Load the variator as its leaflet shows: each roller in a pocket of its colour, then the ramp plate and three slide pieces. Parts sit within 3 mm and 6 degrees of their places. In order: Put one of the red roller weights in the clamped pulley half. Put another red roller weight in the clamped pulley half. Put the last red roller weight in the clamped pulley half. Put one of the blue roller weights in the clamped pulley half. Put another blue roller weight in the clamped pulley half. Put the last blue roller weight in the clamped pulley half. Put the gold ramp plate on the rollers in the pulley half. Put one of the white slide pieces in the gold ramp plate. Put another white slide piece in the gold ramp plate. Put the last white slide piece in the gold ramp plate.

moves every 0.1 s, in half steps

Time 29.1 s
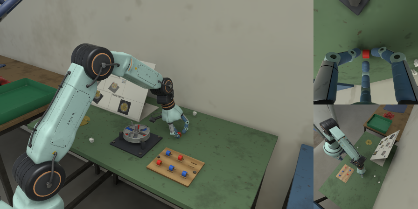C528 R527667495535594505535482592023t500481647i517510647m482510647e451564440

Ri490494500m510494500
Rt500503499i495497498m505497498
Rt500501497i497496496
R500502500t500502497m500500498
Rm500501499
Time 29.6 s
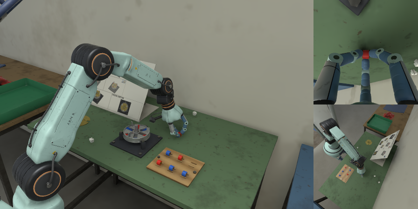C528 R527667495535594505535482592014t500485646i514509646m488507645e451564440

hold
hold
R498484499499502502500
R495466496501506502500
R478454490504516507500
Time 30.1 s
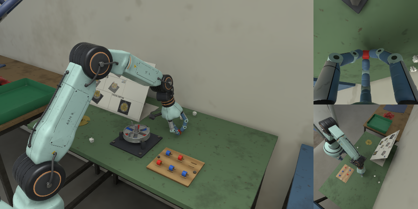C528 R526662495533594504539482591014t500485646i514509646m488507645e450563439

R461448485505526512500
R448448479505530512500
R442454475503530513500
R437458474503532513500i498496499m501499500
R435462473503532513500
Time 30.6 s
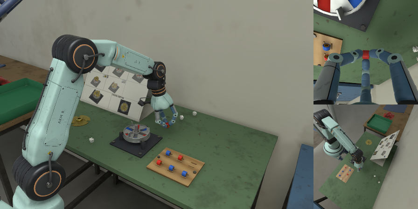C528 R511649488523597500564484575014t500485646i514508646m488507645e441556431

R431466472503532513500
R431472472503532513500
R429482472500532515500
R431492472498532514500
R441506475499528510500
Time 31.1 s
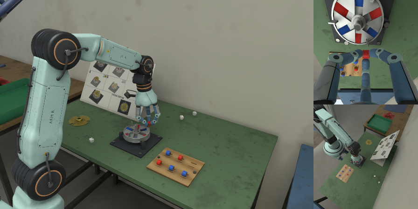C528 R492644480512599496585492552014t500485646i514508647m488507645e431550422

R457516482500520508500
R478514490498512506500
R494506498
hold
hold
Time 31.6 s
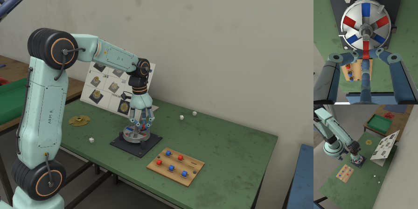C528 R488646479509599494589495546014t500485646i514508647m488507645e430549421

R498510499502500501500
R496522501502500499500
R498526501
R502524501
R502520499
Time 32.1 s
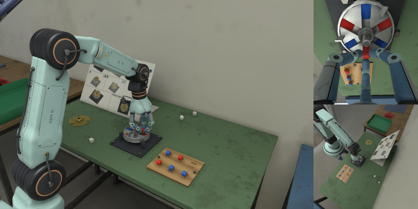C528 R487652479509599495589494546014t500485646i514508647m488507645e431550422

R502516499
R502512501
R502510501
R500506500
hold
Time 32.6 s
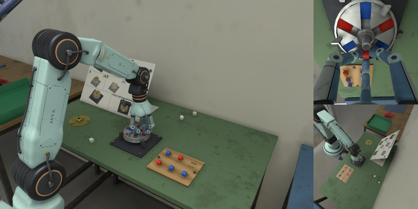C528 R488654479509599495589494546014t500485646i514508647m488507645e432550423

hold
Rt500501499i498497498m501499499
Rt500501500i499499500m500499500
Rt500499500i501501500m499501500
Rt500497500i503502500m497502500
Rm497502500
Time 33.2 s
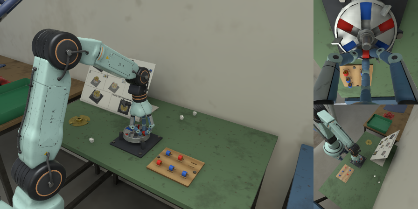C528 R488654479509599495589494546017t500483646i516509647m488507645e432550423

hold
Rt500499500m497502501
Rt500499500
Rm497501501
Rm498501501
Rt500499500
R500498500t500497500i502501500m497502500
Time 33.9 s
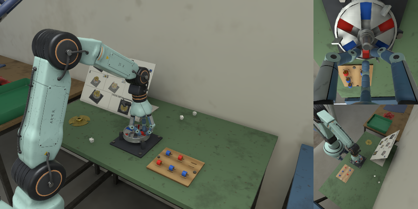C528 R488654479509599495589494546024t500480646i517510647m483510646e432550423

R501482498502500499500
R504464495505502497500i502501500m498501500
R522464475512510495500
R540476453521518493500
R550488441525520492500
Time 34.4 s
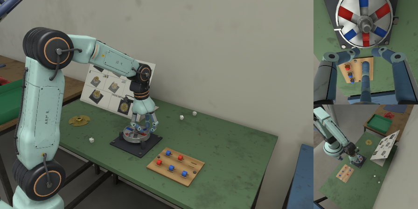C528 R492648474513599504591487539029t500477646i519511647m480511646e427548417

R555498439527522493500
R554506440527522493500
R554510440526522495500
R557512439528520496500
R556514441526520495500
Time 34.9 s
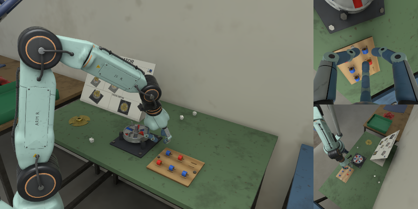C528 R508649458520594527596476514029t500477646i519511647m480511646e424547414

R556520443526520495500
R554524449528520497500
R548528462525516499500
R540528476519512499500
R521518491511508499500
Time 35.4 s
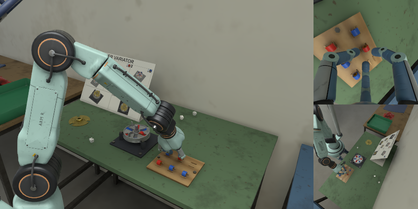C528 R521655447526586544596474493029t500477646i519511647m480511646e435549415

R504506499
hold
R500500500
R502502501
R502512507500502500500
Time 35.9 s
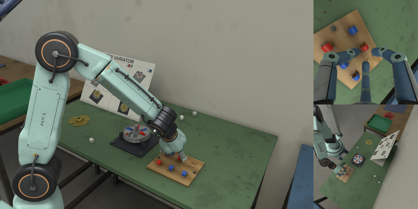C528 R522656447528585545596474491029t500477646i519511647m480511646e436549415

R504522514500504500500
R508526517
R508526515500502500500
R507524512
R506518510
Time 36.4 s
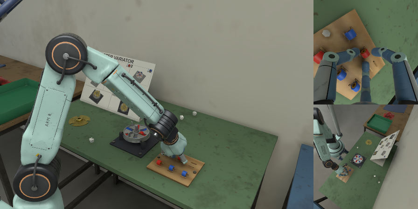C528 R524663450528585544596474489029t500477646i519511647m480511646e441551416

R505512505
R503508503
hold
R499500502
Rt500505500i495497500m505497500
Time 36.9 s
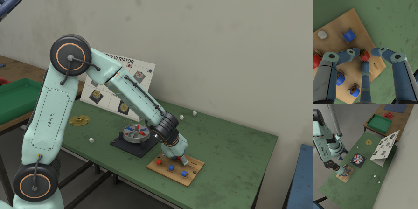C528 R525665451529585544596474488029t500477646i519511647m480511646e443552417

Rt500511500i490494500m510494500
Rt500511500i490494500m510494500
Rt500502499i496498498m504498498
Rt500501498i498499498m504497497
hold
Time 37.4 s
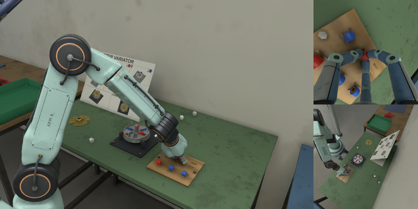C528 R525665451529585544596474488014t500484646i512507646m486508647e443552417

Ri500500499m502497498
hold
hold
R498486499499496498500
R496472501495490496500i498499500
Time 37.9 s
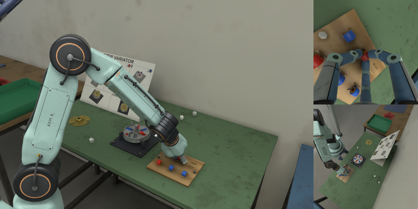C528 R524664451529585544596473490014t500484646i512507645m486508646e442551417

R490470506489482495500
R485476510484474491500
R482480512482470491500
R478482512484468491500
R477482514484468491500
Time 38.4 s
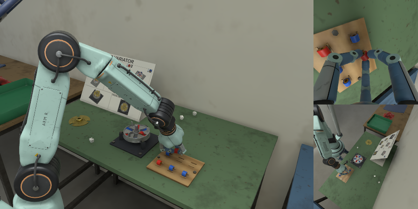C528 R520657454525589539593466517014t500484646i511506646m486508646e435549416

R478484512485468494500
R475484514485468494500
R475486514485468494500
R475488514485468494500
R475488514485466494500
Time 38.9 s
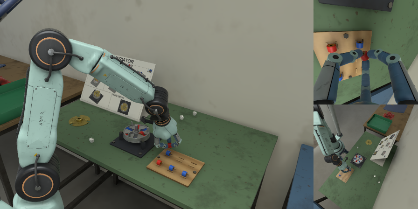C528 R513653457520592533580465548014t500484646i511506646m486508646e430548415

R475488514485466494500
R475488514487468496500
R475488516487466496500
R475490516487466496500
R475490516488466497500i499499499m501497499
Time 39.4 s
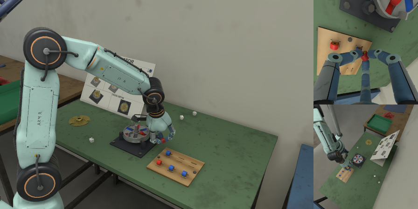C528 R506650461516595527558469575014t500484646i511506646m486508646e427547415

R473490513488466497500
R475490514488466497500
R475490516488466499500
R475490516488466499500
R473492515490464499500
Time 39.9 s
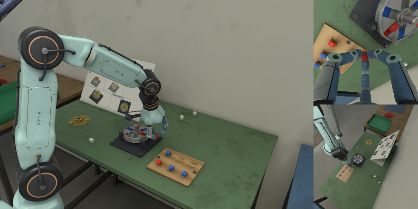C528 R499647465510597520530478593014t500484646i511506645m485507646e424547414

R473492513490464499500
R475492516490464499500
R475492516492466500500
R473494515492466500500
R473494515491464502500
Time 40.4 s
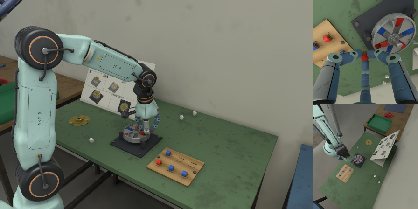C528 R492645468506599514497486599014t500484646i511506645m485507646e424546413

R473494515491464502500
R475494516491466502500
R473494515491464502500
R473496515493464502500
R475496516495464505500
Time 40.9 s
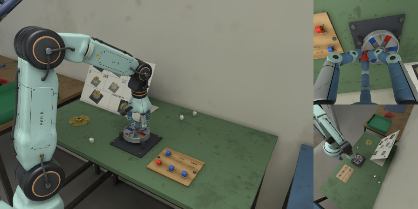C528 R484644472501600507464494593014t500484646i511506645m485507646e424547414

R473498515495464505500
R473500515493464504500
R473500515493466504500
R473502515495464505500i500499499m502499499
R473504515496464505500
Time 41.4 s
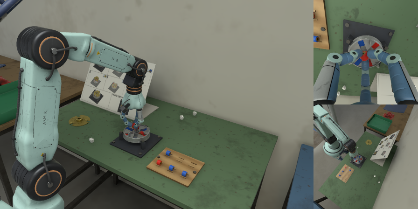C528 R477644476495600500435497576014t500484646i511506645m485507646e426547416

R475506516496464507500
R477512514496464507500
R480514513496468507500
R486508506497480503500
R495504503
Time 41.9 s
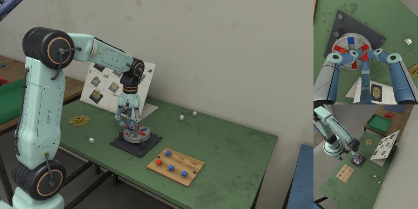C528 R471646479491599495416495554014t500484646i511506645m486508646e428548419

hold
hold
R504510501
R506520502
R502526501m502497499
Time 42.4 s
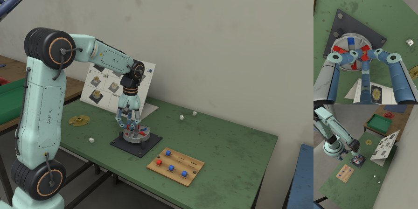C528 R471648480491599495416495554014t500484646i511506644m486508646e429549420

R499524498
R499520498
R498516499
R500514500
R500510500
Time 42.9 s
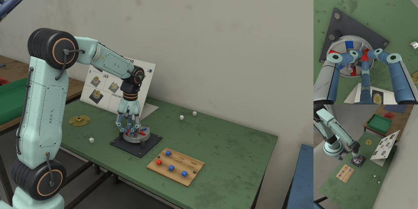C528 R471654479491599495416495554014t500484646i511506644m486508646e430549422

hold
hold
hold
R500500500t500501499m501499499
Rt500499500m501500500
Rt500498500i502501500m498501500
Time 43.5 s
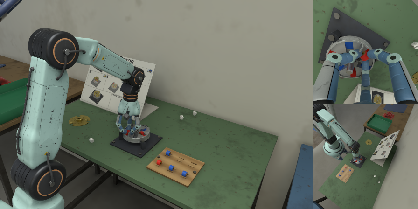C528 R471654479491599495416495554015t500483646i511505644m485508646e430549422

Rt500498500i503502500
Rm498501500
Rt500499500i502502501m498501500
Ri503502501
Rt500499500i503502501m499501500
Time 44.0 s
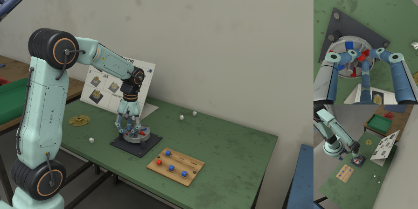C528 R471654479491599495416495554021t500481646i515508645m483509646e430549422

Ri503502501
hold
Rt500499501i501501501
R501490498500502500500t500497501i503502501m498502500
R501470498501502498500
R509462482506508493500t500498500m498501500
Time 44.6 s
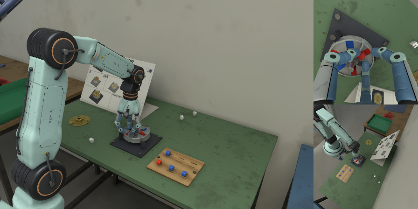C528 R471651479491600495416496555027t500478647i519511647m481511646e429549421

R527470456513516489500
R539482434520522487500
R543494427523522486500
R545502428521524483500
R545506428521524485500
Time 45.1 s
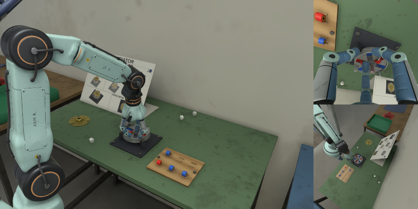C528 R481647464504599514428494569029t500477647i520511647m480511646e417545408

R548510426523524486500
R547514428524522488500
R549516431524522488500
R551522431526522489500
R545526442523520492500
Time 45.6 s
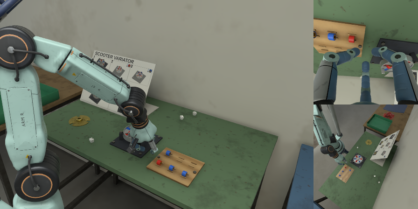C528 R495651445519592535442482580029t500477647i520511647m480511646e412545410

R538530461519518493500
R525526478512512495500
R511514491505506497500
hold
hold
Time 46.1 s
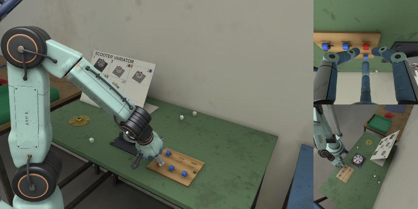C528 R501656439526587542450475583029t500477647i520511647m480511646e418546412

hold
R503510505
R507522512500502500500
R508528515500504500500
R507528512500504500500
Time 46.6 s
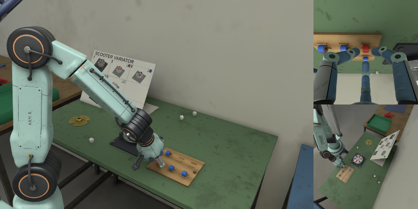C528 R502660441526587541451475583029t500477647i520511647m480511646e421546413

R505524512
R506518508
R505512505
R503508505
R501504502
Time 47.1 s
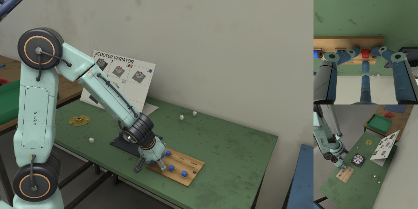C528 R504665443527587541451475584029t500477647i520511647m480511646e426547414

hold
hold
Rt500506500i495497500m505497500
Rt500512500i489494500m510494500
Rm510494500
Rt500503499i495497498m504498498
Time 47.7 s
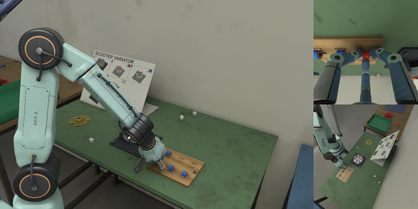C528 R504665443527587541451475584014t500485647i514509648m487507647e427547414

Rt500502498m502499498
Ri496496496
Ri497496497m501500499
hold
hold
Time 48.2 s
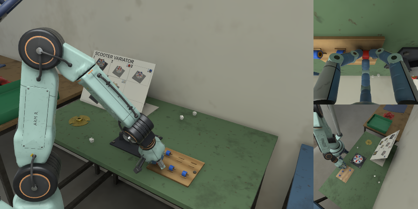C528 R504665443527587541451475584014t500485647i514508646m487507646e427547414

R499482504498498499500
R495464509496496501500
R486450529491490502500
R477444554485482502500
R470444570480478505500
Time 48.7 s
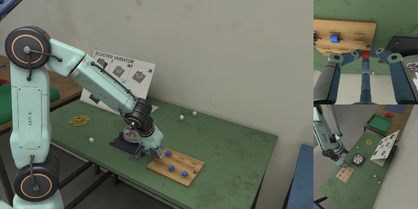C528 R501655450523590537445481581014t500484647i514508646m488507645e418546411

R465446581479476507500t500503498i497496498m499500500
R462452589479476507500
R460460591481476507500
R459470594483474508500m502499500
R459478594483474510500
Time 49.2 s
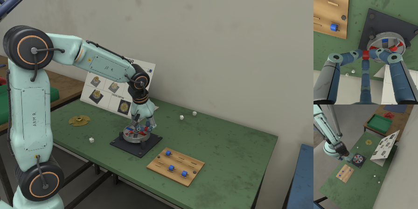C528 R490643473512597523428492569015t500484646i514508646m487507645e420546410

R459492594483474510500
R461508587487476511500
R470520569489480509500
R481526546492486506500
R489520524497492503500i498497499
